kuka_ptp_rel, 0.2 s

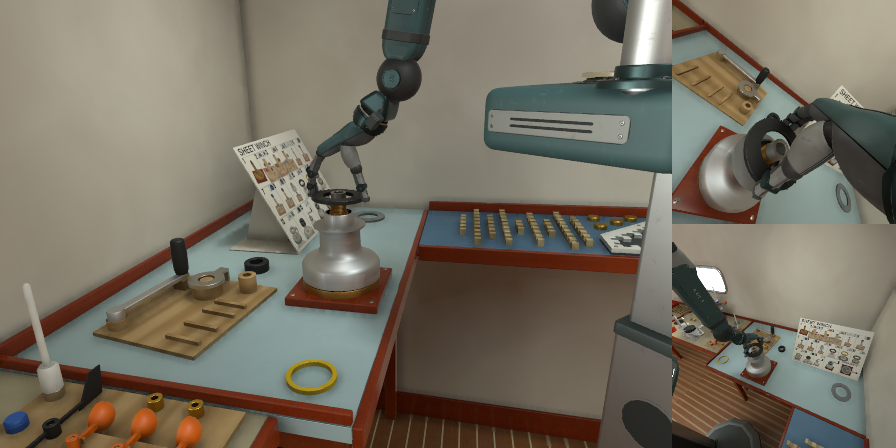R joints -34 36 133 -28 0, 425 267 204, 2 2 -100, 83 56 3, 96, tips 15 -11 123, 22 100 125, 5 102 126. Torso joints 814. Base. Camera -328 659 408, 85 -44 -30, -47 -88 -4

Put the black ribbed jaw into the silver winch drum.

PTP_REL {A1 0.01, A2 1.86, A3 -0.45, A4 -1.42, A5 -0.01}
GRIP(82.1)
